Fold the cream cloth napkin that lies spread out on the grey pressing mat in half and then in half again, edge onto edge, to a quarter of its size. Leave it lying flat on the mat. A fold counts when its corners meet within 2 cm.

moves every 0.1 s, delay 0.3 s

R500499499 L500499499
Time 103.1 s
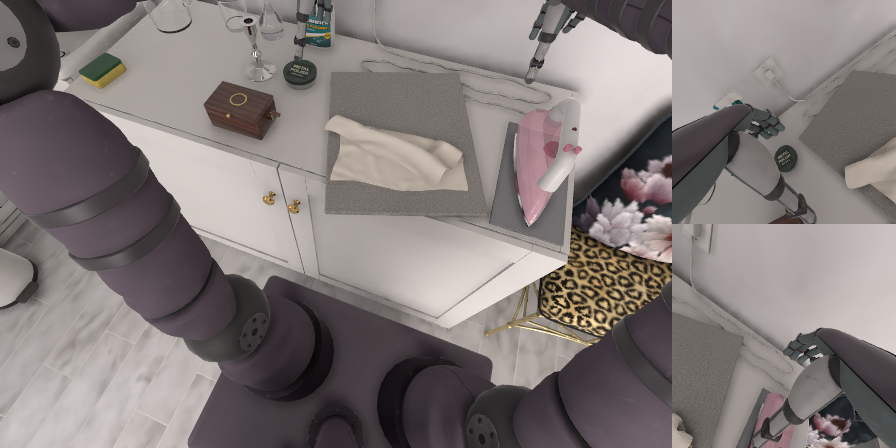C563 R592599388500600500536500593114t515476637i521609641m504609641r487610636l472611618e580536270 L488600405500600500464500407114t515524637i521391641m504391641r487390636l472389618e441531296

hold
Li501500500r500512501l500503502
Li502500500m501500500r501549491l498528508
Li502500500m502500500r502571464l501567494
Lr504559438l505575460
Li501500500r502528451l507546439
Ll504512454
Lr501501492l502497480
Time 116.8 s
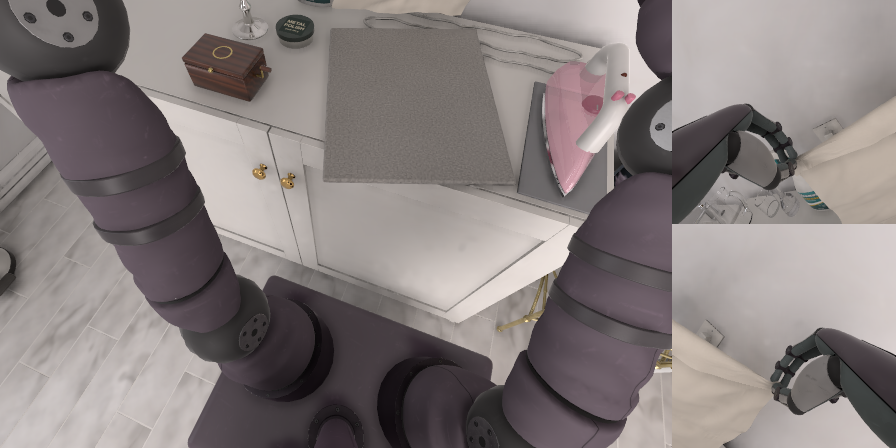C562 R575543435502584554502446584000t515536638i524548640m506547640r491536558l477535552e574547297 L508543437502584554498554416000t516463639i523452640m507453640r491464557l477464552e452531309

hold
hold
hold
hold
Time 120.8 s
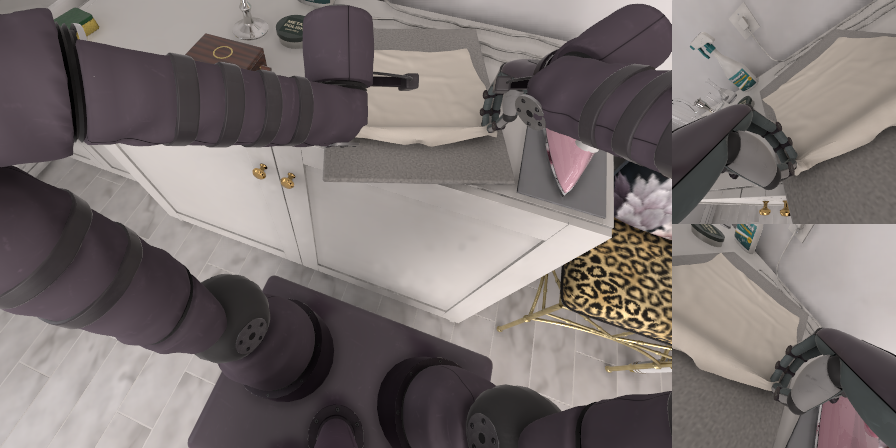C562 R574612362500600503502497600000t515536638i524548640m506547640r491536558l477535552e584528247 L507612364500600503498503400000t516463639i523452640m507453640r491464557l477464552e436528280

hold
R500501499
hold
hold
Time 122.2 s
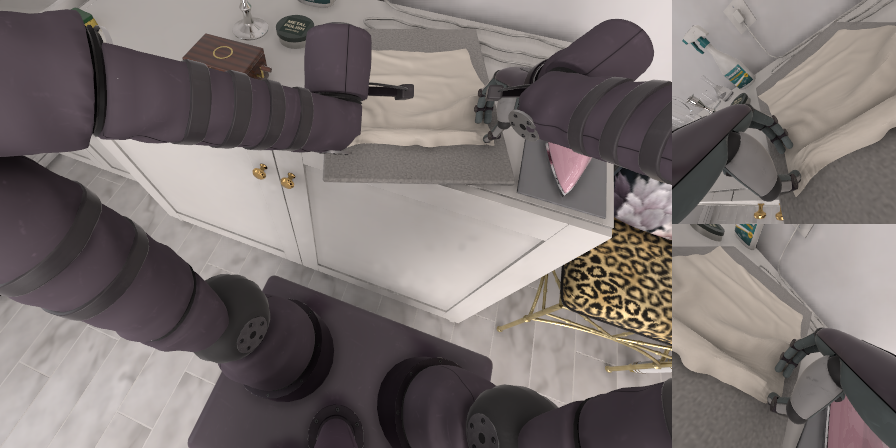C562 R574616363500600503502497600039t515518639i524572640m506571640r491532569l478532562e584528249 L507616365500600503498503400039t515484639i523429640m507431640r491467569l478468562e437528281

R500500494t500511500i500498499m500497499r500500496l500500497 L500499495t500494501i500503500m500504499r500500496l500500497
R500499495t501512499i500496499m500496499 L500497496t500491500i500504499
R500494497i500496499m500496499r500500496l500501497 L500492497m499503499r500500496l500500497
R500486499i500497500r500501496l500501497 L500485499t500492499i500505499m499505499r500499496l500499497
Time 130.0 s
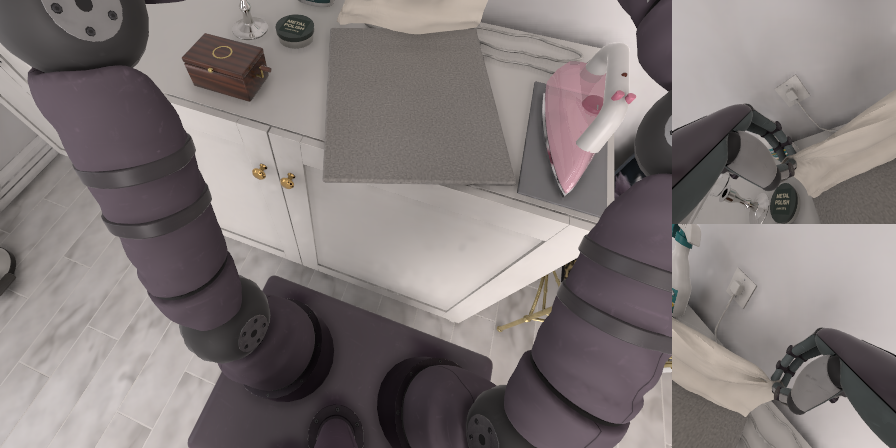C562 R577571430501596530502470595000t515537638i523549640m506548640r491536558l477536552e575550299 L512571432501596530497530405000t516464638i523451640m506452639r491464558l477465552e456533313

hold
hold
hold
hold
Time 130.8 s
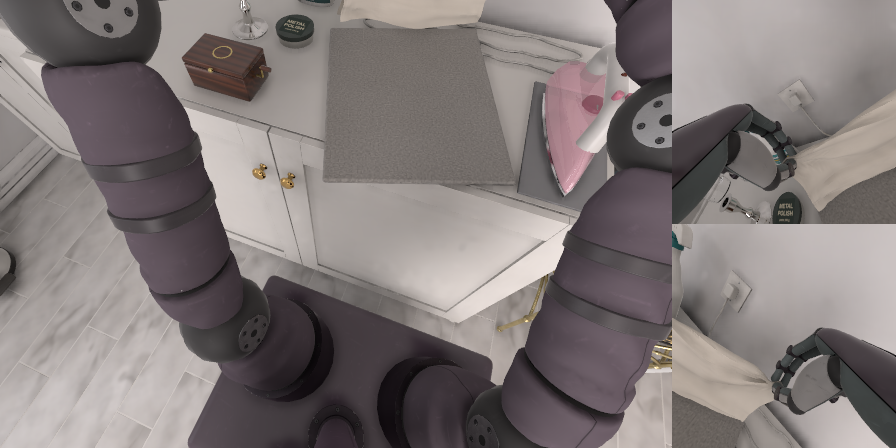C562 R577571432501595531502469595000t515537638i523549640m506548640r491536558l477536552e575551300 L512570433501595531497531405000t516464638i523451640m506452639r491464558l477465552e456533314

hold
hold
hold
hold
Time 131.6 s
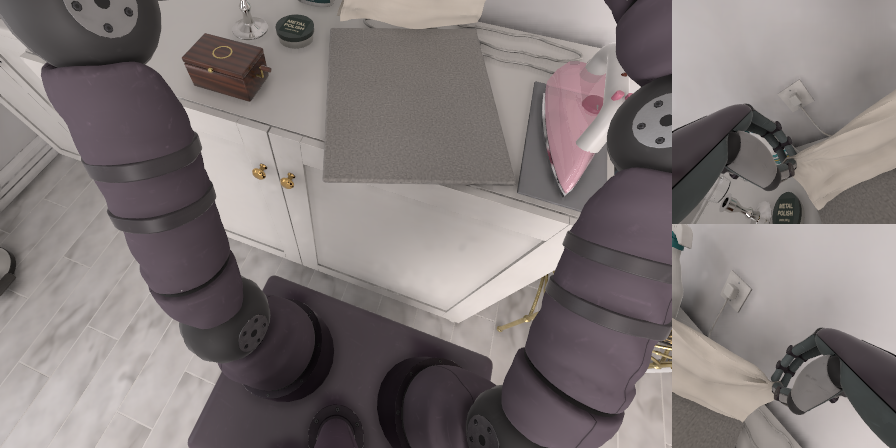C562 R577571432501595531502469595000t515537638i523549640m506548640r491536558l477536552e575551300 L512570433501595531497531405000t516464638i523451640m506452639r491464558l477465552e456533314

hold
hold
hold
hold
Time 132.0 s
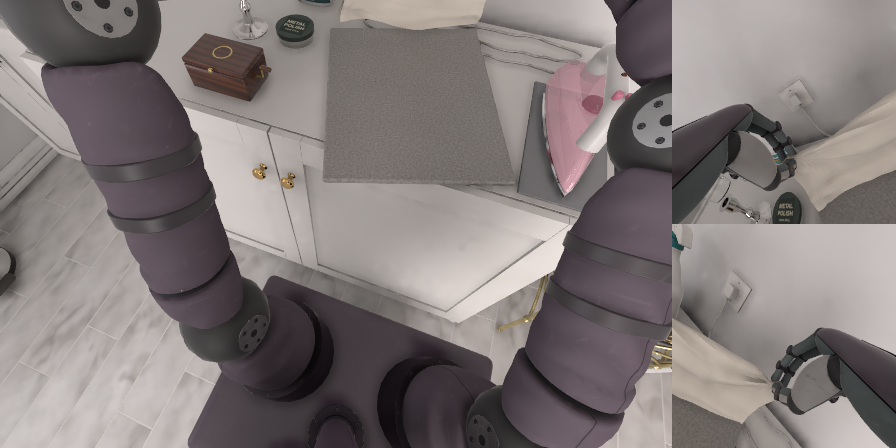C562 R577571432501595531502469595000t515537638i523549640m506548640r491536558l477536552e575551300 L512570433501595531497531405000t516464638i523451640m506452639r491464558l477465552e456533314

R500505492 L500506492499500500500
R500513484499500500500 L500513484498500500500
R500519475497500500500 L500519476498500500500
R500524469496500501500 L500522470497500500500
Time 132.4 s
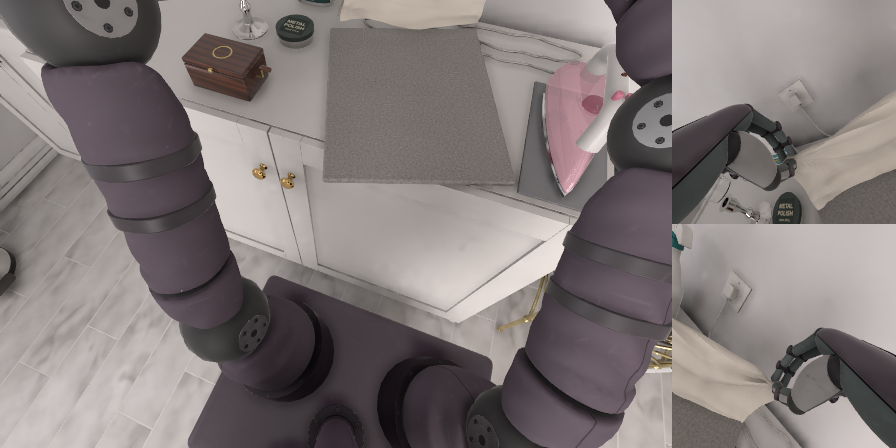C562 R577571431501595531502469595000t515537638i523549640m506548640r491536558l477536552e575550299 L512571433501595531497531405000t516464638i523451640m506452639r491464558l477465552e456533313

R499527464496500501500 L499527464496500500500
R500530459496500501500 L499530459495500500500
R499530456496500500500 L499531457495500500500
R499531455495500500500 L499531456495500500500
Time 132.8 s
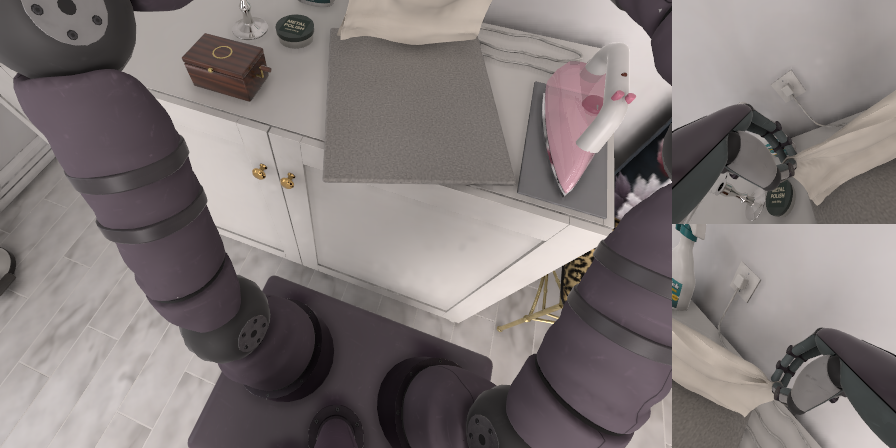C562 R577581419501596526502474596000t515537638i523549640m506548640r491536558l477536552e579542288 L512581421501596526498526404000t516464638i523451640m506452639r491464558l477465552e452530308

R498531456495500500500 L499531456495500500500
R499532456495500500500 L499531456495500500500
R499532456495500500500 L499531456495500500500
R499532456495500500500e505492473 L499532457495500500500
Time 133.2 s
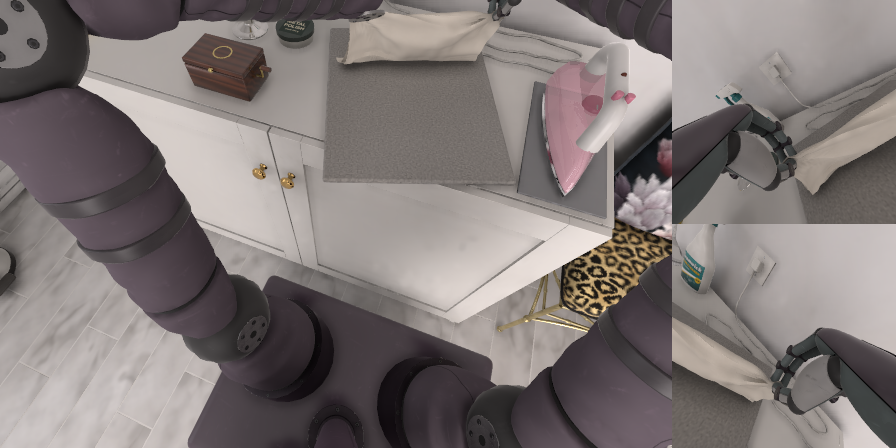C562 R577591405501598522502478598000t515537638i523549640m506548640r491536558l477536552e581535275 L512591407501598522498522402000t516464638i523451640m506452639r491464558l477465552e447528300

R498533457495500500500 L499533457495500501500
R499533459495500501500 L499533459495500501500
R499529464495500501500 L499528464496500500500
R499523470496500500500 L499523470496500500500
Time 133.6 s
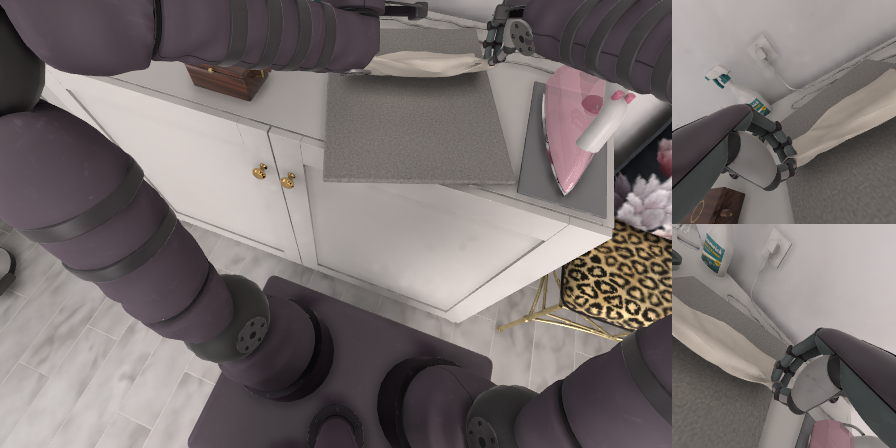C562 R577603390501599516503484599000t515537638i523549640m506548640r491536558l477536552e582531264 L512603391501599516498516401000t516464638i523451640m506452639r491464558l477465552e443528294

R499516477497500500500 L499516477
R499511483 L499511484498500500500
R499506490 L499505491
R499502495499500500500 L500502495499500500500
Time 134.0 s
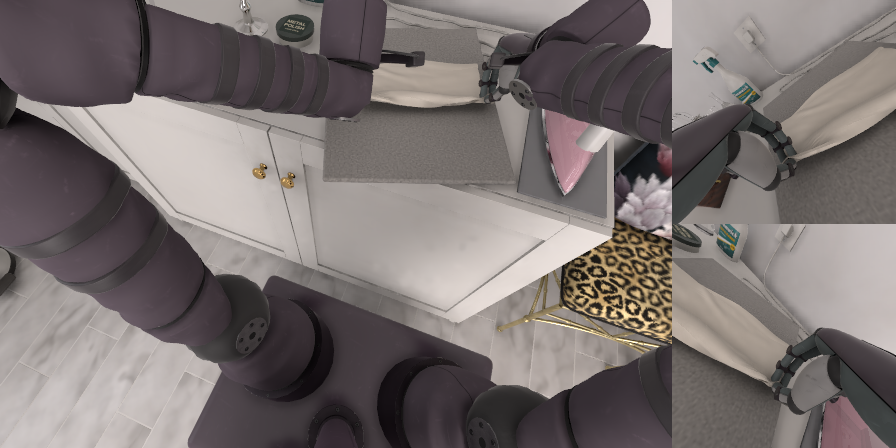C562 R576612378500599512503488599000t515537638i523549640m506548640r491536558l477536552e582529258 L511612380500599512498512401000t516464638i523451640m506452639r491464558l477465552e441527290

L500500498
hold
R500499500
hold
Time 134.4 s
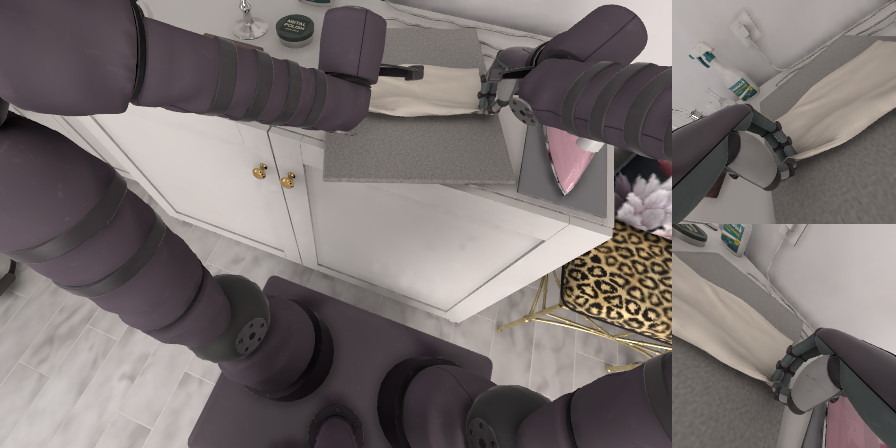C562 R576614376500599510503490599000t515537638i523549640m506548640r491536558l477536552e582529257 L511614377500599510498510401000t516464638i523451640m506452639r491464558l477465552e441527290

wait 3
Rt500501499i500501499m500501499r500499502l500499502 Lt499500500i500499500m500497500r500501502l500501502
R500499499t500491501i501508500m500509500r500498506l500498505 Lt499511501i501489501m500488501r500503507l501503506
Rt500484502i501513501m500514501r500495509l501496508 Lt499519501i501483500m500482501r500502509l500502507
Rt500485502i500512502m500513502r500497509l500497508 Lt500518501i500485500m500484501r500501507l500501506
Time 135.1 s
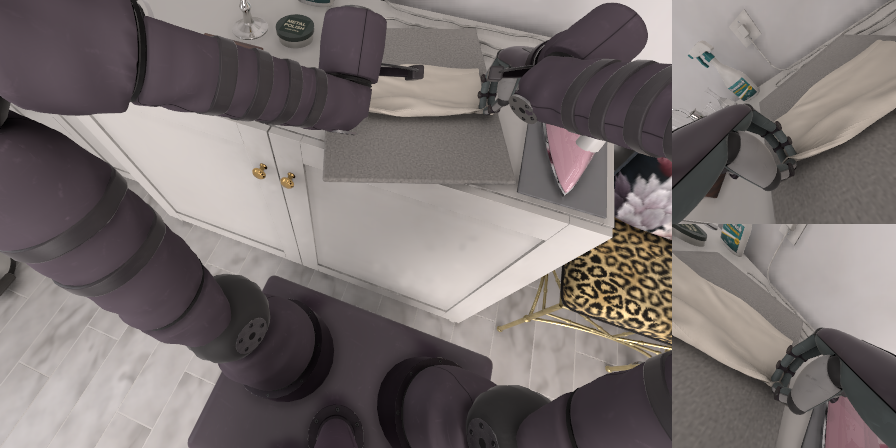C562 R576614376500599510503490599000t515537638i523550639m506549639r491536559l477535553e582529257 L511614377500599510498510401000t516464638i523450640m506451639r491465559l477465553e441527290

Ri500507501m500507501r500499506 Lr500501506l500501505
Rl500500503 Lt500504500
hold
hold
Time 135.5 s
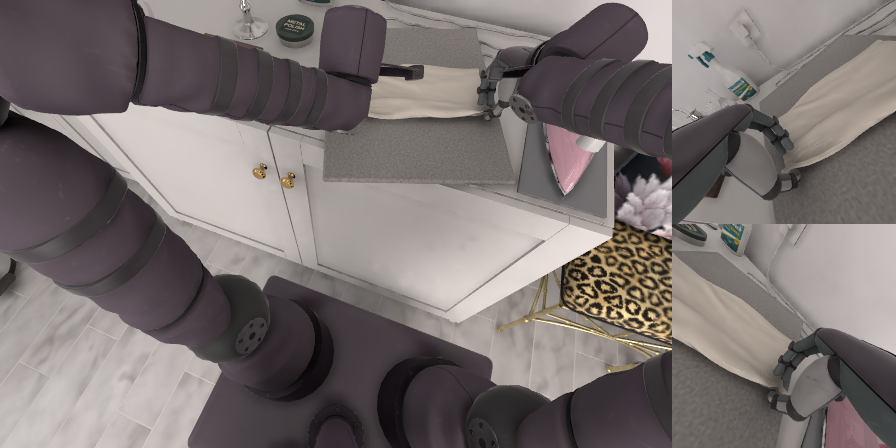C562 R576614376500599510503490599027t515521640i524563641m506563641r491532569l477531562e582529257 L511614377500599510498510401035t515483639i524433640m506433641r491467569l478468561e441527290

hold
L500498499
hold
R500498499
hold
R500497499 L500498499
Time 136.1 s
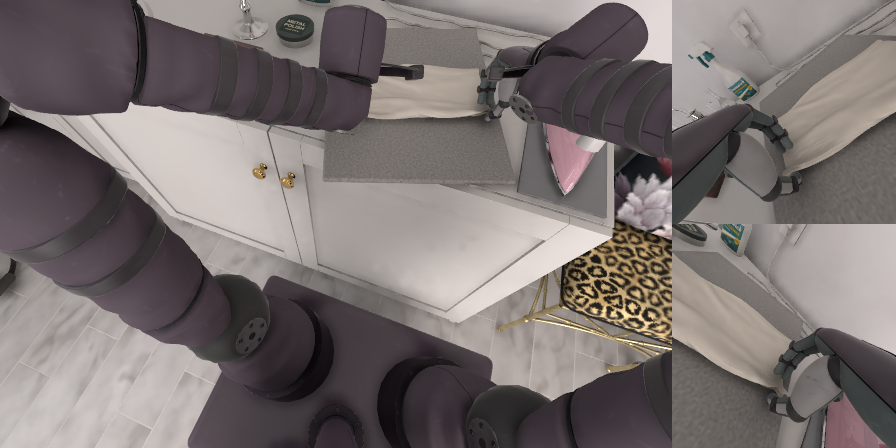C562 R576614376500599510503490599027t515521640i524563641m506563641r491533570l478532563e582529257 L511614377500599510498510401036t515483639i523433640m506432641r491468570l478468562e441527290

R499496499 L500496499
R499493499 L500493499
R500487499 L500487499
R500481499500499500500 L500481499500501500500
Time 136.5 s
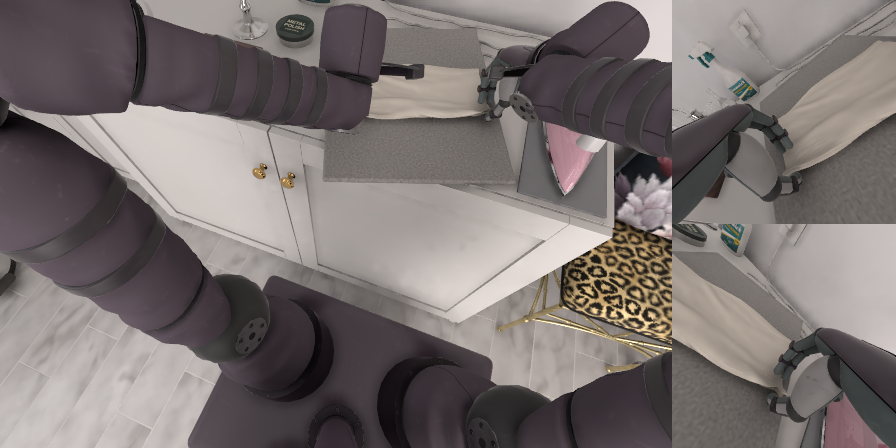C562 R576613376500599510503490599027t515521640i524563641m506563641r491533570l478532563e583529257 L511613377500599510498510401036t515483639i523433640m506432641r491468570l478468562e441527289

R501478499500494500500 L500477499500506500500
R500479499500488499500 L500476500500511500500
R499478500499483499500 L500475501499516501500
R497476500499480499500 L502473503499519501500
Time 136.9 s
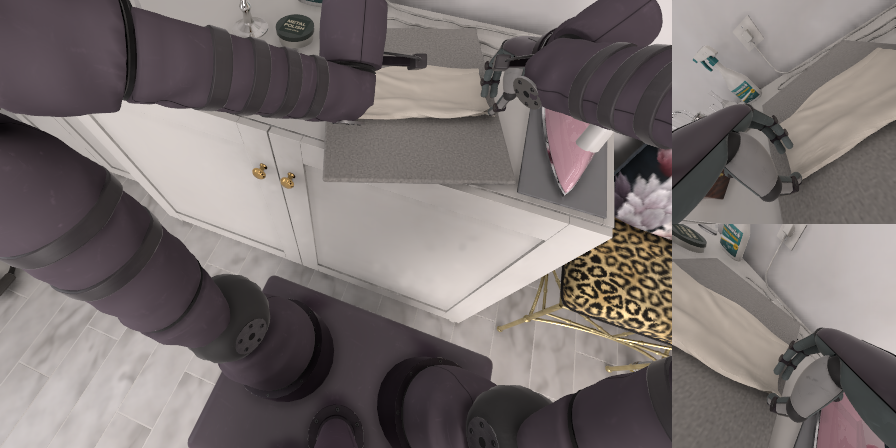C562 R576608376500599510501490599027t515521640i524563641m506563641r491533570l478532563e583529255 L511608377500599510495510401036t515483639i523433640m506432641r491468570l478468562e440527287

R494475500499478499500 L505473507499520501500
R491475500499478499500 L507474510499521501500
R487478501499477499500 L509479515499521501500
R483481501499477499500 L512483518499521501500
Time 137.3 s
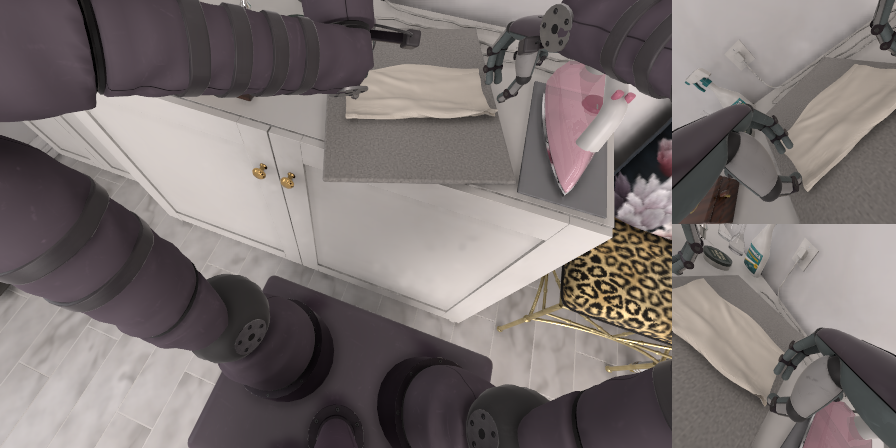C562 R576600376499600509478491597027t515521640i524563641m506563641r491533570l478532563e586530255 L512598379502600509474509404036t515483639i523433640m506432641r491468570l478468562e437528284

R479486501499478499500 L514488520500521501500
R477490501499478500500 L516492522500521501500
R475494501499478500500 L516496523499521501500
R475498501499478499500 L516499523499521501500
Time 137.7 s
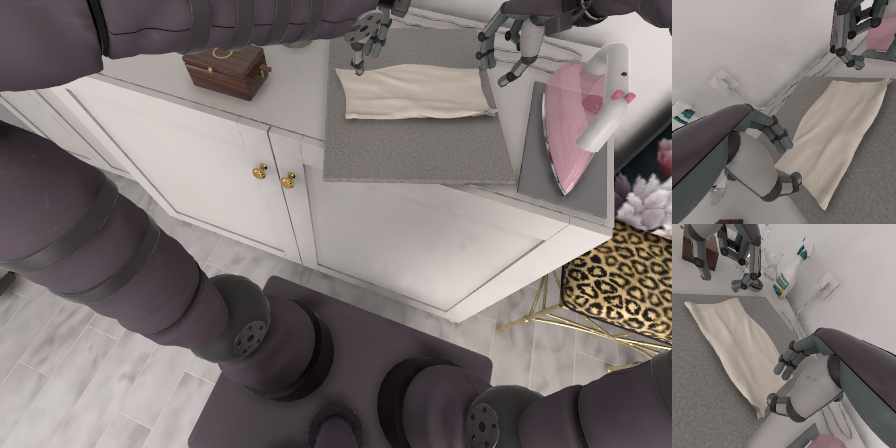C562 R569592376498600507448493585027t515521640i524563641m506563641r491533570l478532563e588532260 L517592386502600507447507416036t515483639i523433640m506432641r491468570l478468562e440527289

R475501501499478499500 L516502523499521501500
R474503501499478499500 L517503522500521501500
R475505501498478499500 L518506521500521501500
R476507501498478499500 L519508519499521500500
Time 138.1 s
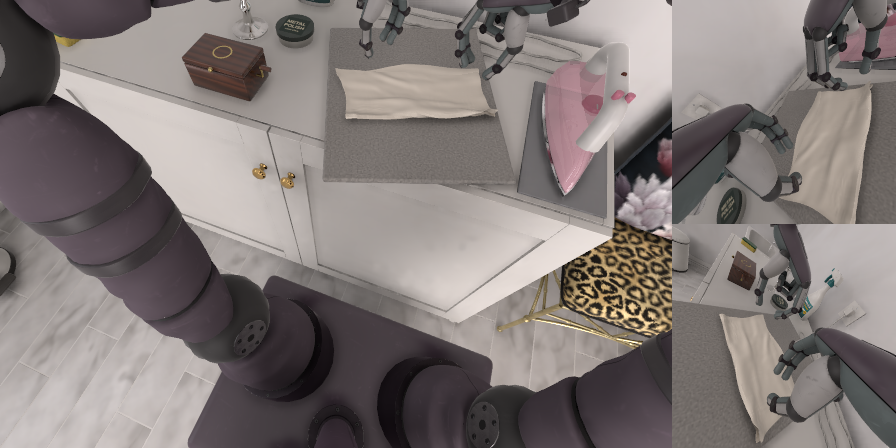C562 R559592377498600505426495568027t515521640i524563641m506563641r491533570l478532563e589534267 L523592394502600504426505433036t515483639i523433640m506432641r491468570l478468562e448528299

R476509501499479499500 L520510517499521500500
R477511501499479500500 L520513514499521500500
R478513500499478500500 L519516511499520501500
R479514500499478499500 L519518508499520501500
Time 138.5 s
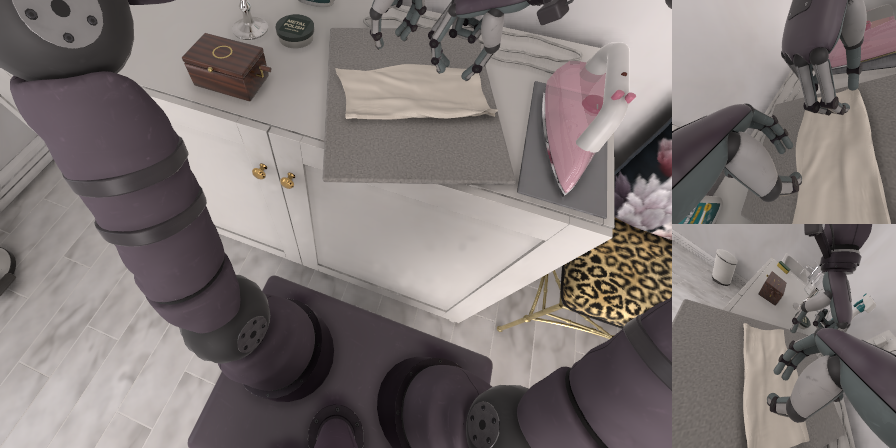C562 R551595378498600503411497545027t515521640i524563641m506563641r491533570l478532563e590539276 L530595401503600503411504454036t515483639i523433640m506432641r491468570l478468562e455532312

R481515500499480499500 L518519505499519501500
R483514500499481499500 L516518502500518500500
R487513499499484499500 L513515500500515500500
R490510499499487500500 L509512500500512500500
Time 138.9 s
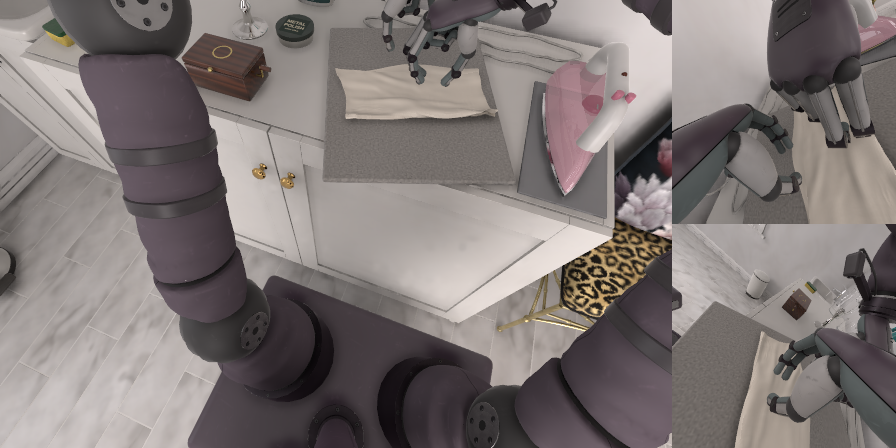C562 R543600378498600501402498520027t515521640i524563641m506563641r491533570l478532563e589544285 L537602404502600501403502478036t515483639i523433640m506432641r491468570l478468562e460538323

R494505499 L506507499
R497502499500497500500 L502503499500503500500
hold
hold
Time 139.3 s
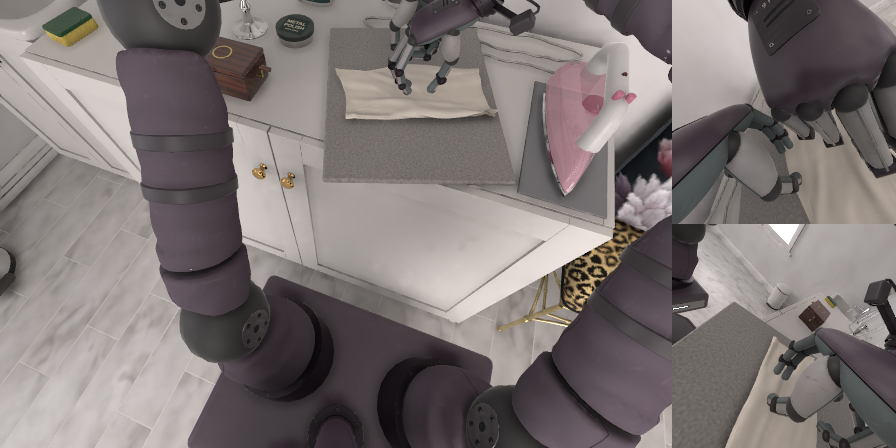C562 R540604378498600500400499506027t515521640i524563641m506563641r491533570l478532563e588548291 L540606404502600500400502491036t515483639i523433640m506432641r491468570l478468562e463542329

hold
R502516500 L501511499500504500500
R503531500500499500500 L502522499500508500500
R503533500 L502525500
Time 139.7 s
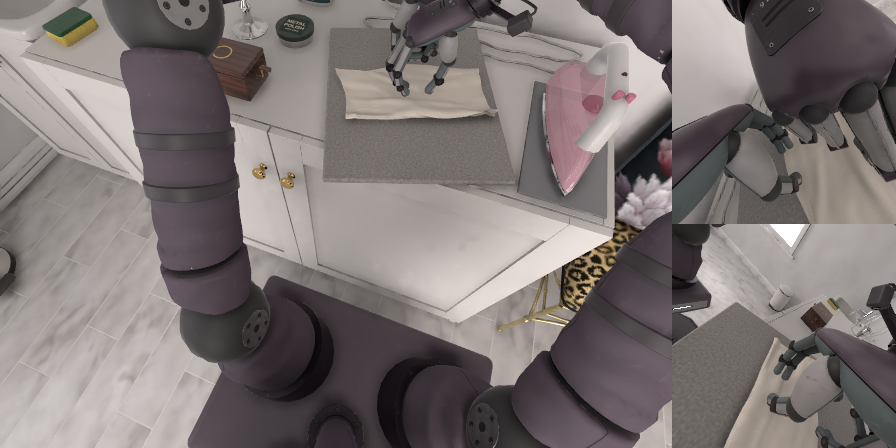C562 R540604378499600500400499505027t515521640i524563641m506563641r491533570l478532563e588548291 L540606404502600500400502492036t515483639i523433640m506432641r491468570l478468562e463542329

R501522500 L501519500500504500500
R500513499 L500512499
R500509498 L499508498
L500504499
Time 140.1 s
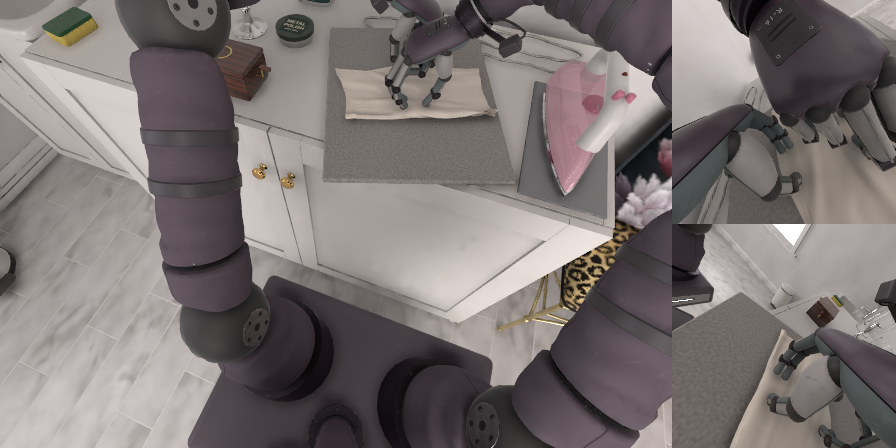C562 R540614378499600500400499504027t515521640i524563641m506563641r491533570l478532563e590550292 L541614404502600500400502499036t515483639i523433640m506432641r491468570l478468562e463545332

R500504499
Rt500499500 L500504499
Li500499501
Rt500499500 Lt501500501
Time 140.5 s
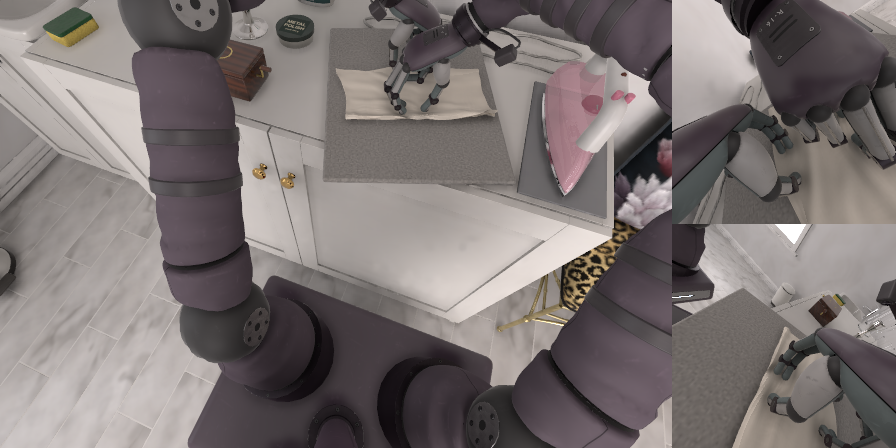C562 R541615378499600500400499504027t515521640i524563641m506563641r491533570l478532563e590550293 L541615405502600500400502499036t515483639i523433640m506432641r491468570l478468562e463546333

Rt500504500i500495500m500495500 Lt501494501i500505501m500506500
L498504499t501499500i500502500m500502500
R500504499i500494500m500495500 L496505499t501491499i500504499m500504499r500500498l500500499
Ri500498499m500498499 L495505499t501482496i499508497m500507497r500500496l500500497
R500504499500500501500t501511498i499495498m500495498r500500498l500500498 L494504499t502478495i499511497m500510496
R500504499500500502500t501519496i498492497m500492496r500500496l500500497 L495504499499500499500t502482496r500500496l500500497
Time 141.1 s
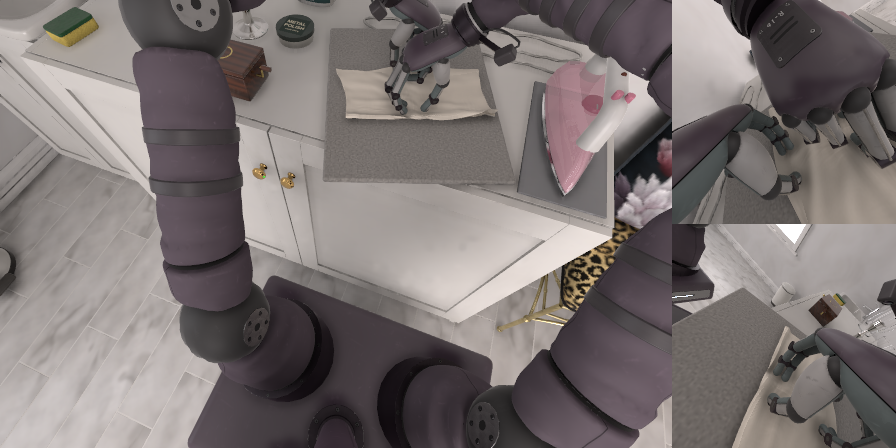C562 R541615378499600500400499504022t515522639i524559641m506558641r491533570l478532563e590550293 L541615405502600501400502499031t515481639i523435640m506436640r491468570l478468562e463545333

Rt502521495i498491497m500492496 L494503499t501490498i499507499m499506499r500499496l500499497
R498504499t501517496i499493498m500493498r500501496l500500497 L493502499500500499500t500495499i499506499m499505499l500499497
R499502499500499502500t501508498i500495499r500501496l500501497 L493502499500500499500t500496500i499506500m500505500r500499497l500499497
Rt500506499i500497500m500497500l500501497 Lt500496500i500506500m500504500r500499497l500499497
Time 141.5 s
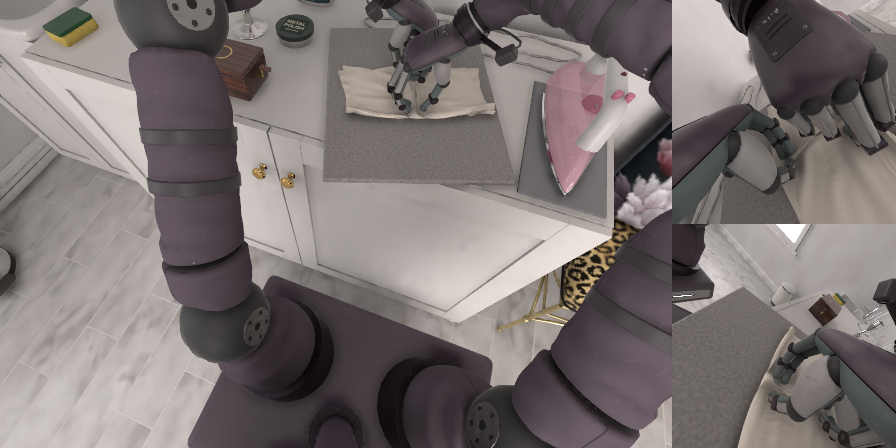C562 R541616378499600500400499505004t516533637i523552638m506552638r491533567l478532560e590551293 L540616405502600500400502499000t517460635i523445637m506445637r491468565l478468559e462545333

Rt500503500m500498500r500501497l500501497 L497502500t500498500i500505500r500499497l500499497
Rt500501500i500499500m500499501r500501497l500501497 L498502500500500500500t500501501i500504500m500501501r500499497l500499497
Rt500499501i500499501m500500501r500501497l500501497 Lt499503501i500502500m500500501r500499497
R499503499t499498501i500500501r500501498 Lt499505502i500501501m500499502r500498498l499499499
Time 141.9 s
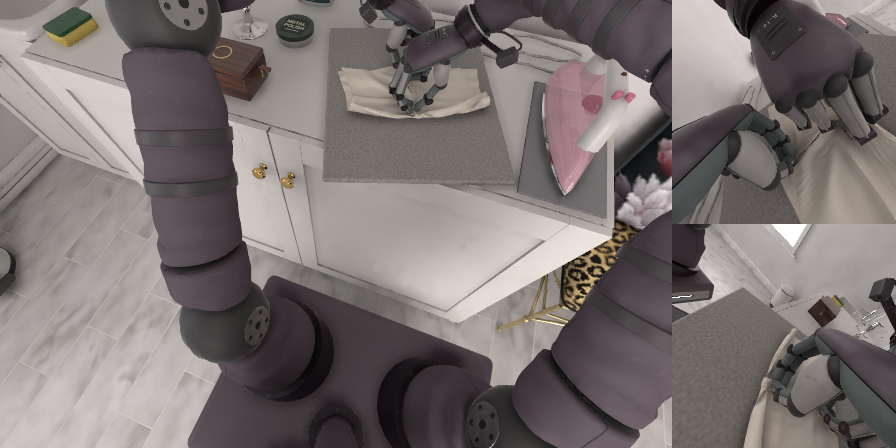C562 R541616378497600501400497504000t516536637i523550639m506550638r491534562l478533556e591551293 L538616405504600500400504499000t517458636i523448639m506450637r491466560l478466554e461545333

Rt499497502m500501502r500500501l499501500 Lt499505502r500499500l499499500
Rt499498501m500500501r500499503l500500502 Lr500500502l500500502
Rt500502500i500498500m500498500l500500502 Lt500498500i500503499m500502499
Rt500505499i500496499m500496499r500501499l500501500 Lt500496499m500503499l500500501
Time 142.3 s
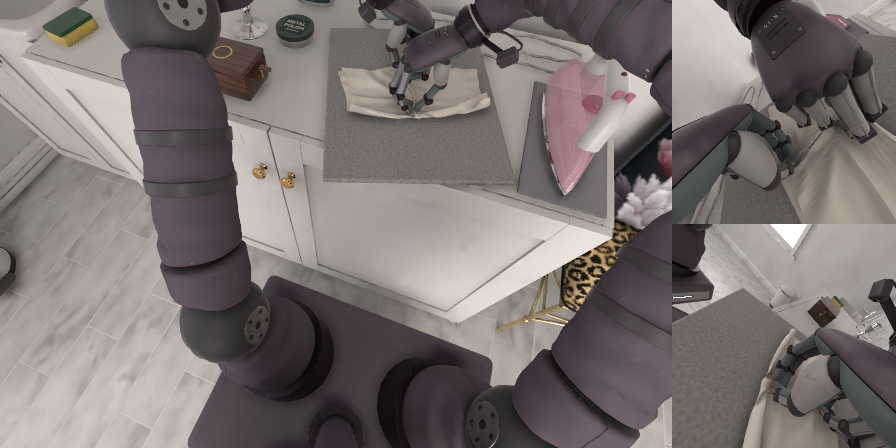C562 R541616378497600501400497504000t516535638i523550639m506550639r491535559l478534554e591551293 L538616405504600500400504499000t516462637i523449639m506450639r491464558l477465552e461545333

Rl499501498 Li500503499r500499499l500499499
Rt500506499r500501497
Rr500501498l500501498 Li499503500r500499498l500499498
Rm499496499r500501498
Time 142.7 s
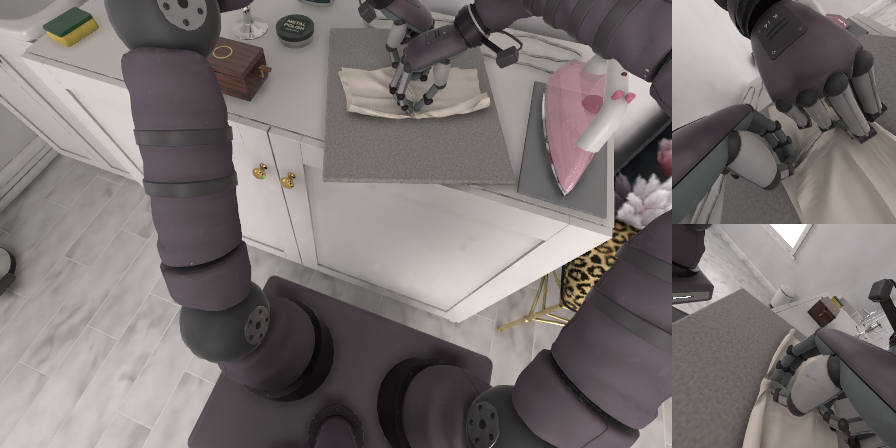C562 R541616379497600501400497504000t516535638i523549640m507549640r491535561l477535555e591551293 L538616405504600500400504499000t516461637i523450639m506451639r491465560l477465554e460545333

Ri499496499 Lm500502500
hold
R500504499499500499500t500502499i500500499m500500499r500499502l500499501 L498502500t500502501i500499500m500498500r500501502l500501502
R500503499499500498500t500493501i500509500m500509500r500497507l500497506 L498500500t499511502i501491501m501490501r500502506l500502505
Rt499486502i500515501m500515501r500497508l500498507 L498499499t499518502i501486501m501484501r500504511l500504509
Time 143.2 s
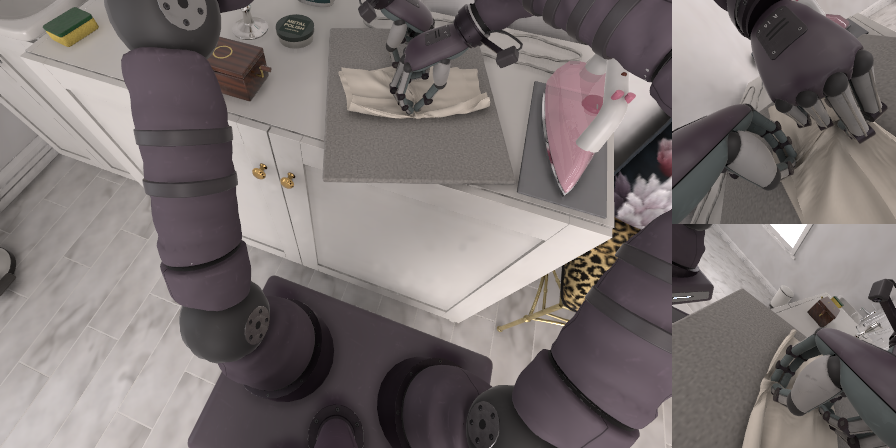C562 R540616378496600501400496504000t516535638i523549640m506548640r491536558l477536552e591551293 L538615405504600500400504499000t516461637i523451639m506452639r491463558l477464552e461545333

R499502499500500499500t499483502i500515501m500515501r500499507l500499506 L499498499t499520502i501486501l500503508
Rt499482502i500512501m500511501r500499506l500499505 L499497499t499518502i500489501r500501506
Rt499484501 L500497499t500512501i500497500r500500503l500500502
Rt499485501i500502500m500501500 L500496499t500508500
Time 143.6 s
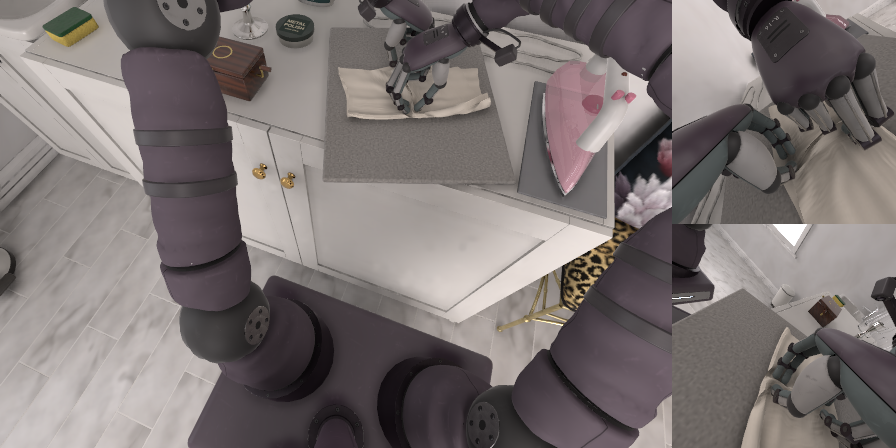C562 R540615378498600500400498504017t515529638i523561640m506562640r491533566l477533559e590551293 L538615405504600500400504499021t515474639i524438640m507438640r491467568l477468560e461545333

Rt500487501m500499500l500499501 L500495499t500504500
Rt500488501 L500493499t500498500
Rt500499501 L500492499t500495500
R502500499t500507500i500498499m500498499r500500498l500500498 L501489499t500495500
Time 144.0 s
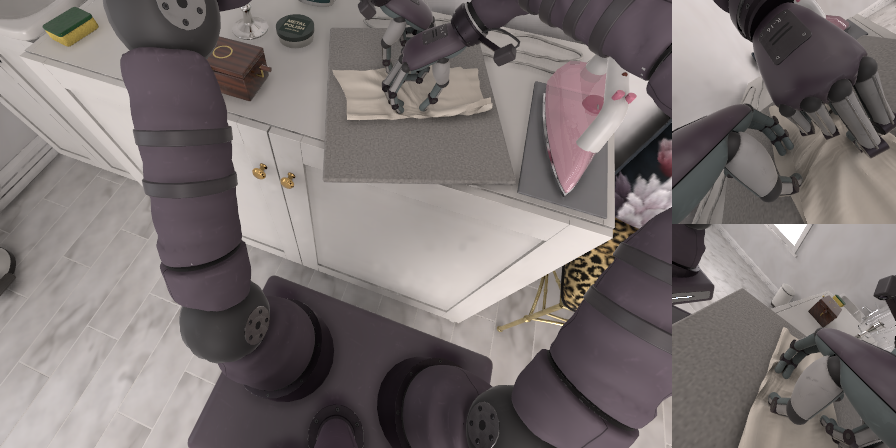C562 R540615378498600500400498504032t515518639i523566640m506565640r491532570l477532563e590551293 L538614404504600500400504499036t515486640i524435640m507436640r491467570l477468562e461545332

R502496498t501512499i500496499m500496498r500500496l500500497 L501487499t500497500
R501488498t501511499 L500484499
R500477499500501500500i500497500r500501496l500501497 L499482499
R500472499501505501500t499492501i500501501m500503502r500500504l500500502 L496483499500500499500
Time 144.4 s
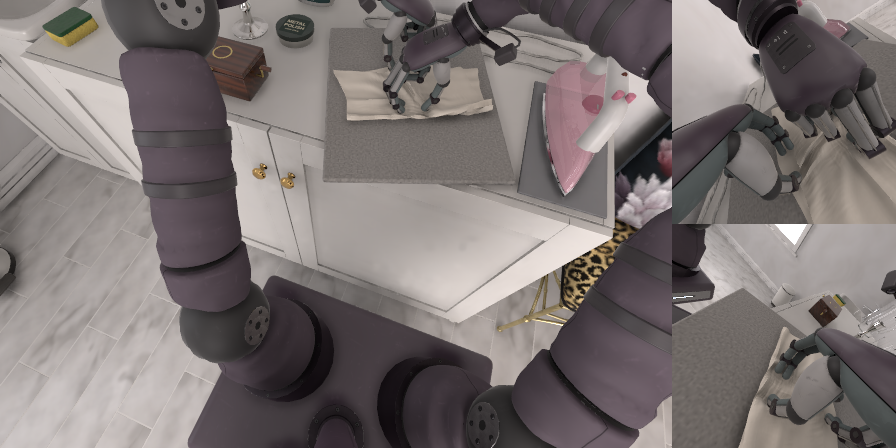C562 R541615378499600500400499504025t515523639i523565640m506563639r491533568l477532561e590550293 L538611405504600500400504499031t515481640i524435640m507436640r491467570l477468562e461544332

R501474501501510502500 L493486499500500498500
R504475505502514502500 L489488499500499498500
R508476511502517503500t500497501 L486488498500499497500
R512480517502519503500 L483489498500500497500
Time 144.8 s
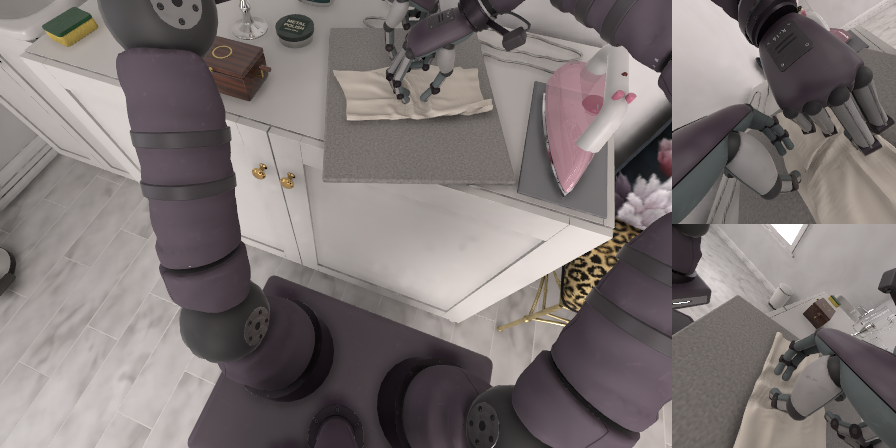C562 R541607378498600501400498509026t515523639i523563640m506564640r491532569l477532561e589548290 L537605404505600500400505499030t515481640i524435640m507436640r491467570l477468562e460543330

R515485521502520504500 L481491498500500497500
R517491524502520504500 L481493497500500496500
R518495525503519504500 L480494497500500496500
R518498525503519503500 L480496496500500496500
